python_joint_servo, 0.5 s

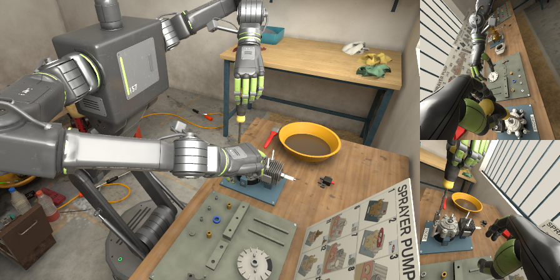R joints 111 55 -124 104 -37 24 137, 495 -138 1018, 3 35 -94, 56 77 30, 45, tips 15 17 124, 24 77 125, 7 77 125, -10 40 66, -21 39 60. L joints 117 40 -101 112 111 -52 0, 413 38 1121, 0 0 -100, -35 94 0, 22, tips 15 -27 124, 22 -64 125, 4 -64 126, -12 -57 122, -28 -59 110. Torso joints 445. Base. Camera 645 -598 1476, -37 71 -60, 89 45 -2
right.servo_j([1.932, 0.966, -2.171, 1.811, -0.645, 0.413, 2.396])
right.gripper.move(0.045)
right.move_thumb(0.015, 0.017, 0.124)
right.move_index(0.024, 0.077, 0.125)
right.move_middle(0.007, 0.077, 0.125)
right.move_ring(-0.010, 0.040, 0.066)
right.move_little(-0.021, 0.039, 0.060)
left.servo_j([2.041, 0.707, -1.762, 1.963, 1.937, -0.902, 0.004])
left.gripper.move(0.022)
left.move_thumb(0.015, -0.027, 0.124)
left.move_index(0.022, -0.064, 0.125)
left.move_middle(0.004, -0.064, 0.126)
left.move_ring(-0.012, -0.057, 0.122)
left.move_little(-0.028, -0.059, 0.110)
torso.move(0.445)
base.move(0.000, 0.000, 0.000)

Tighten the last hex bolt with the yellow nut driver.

right.move_index(0.023, 0.077, 0.125)
right.move_middle(0.006, 0.078, 0.125)
right.move_little(-0.021, 0.040, 0.059)
left.servo_j([1.992, 0.710, -1.736, 1.922, 2.014, -0.929, -0.184])
left.gripper.move(0.007)
left.move_thumb(0.017, -0.053, 0.115)
left.move_index(0.021, -0.049, 0.120)
left.move_middle(0.004, -0.054, 0.121)
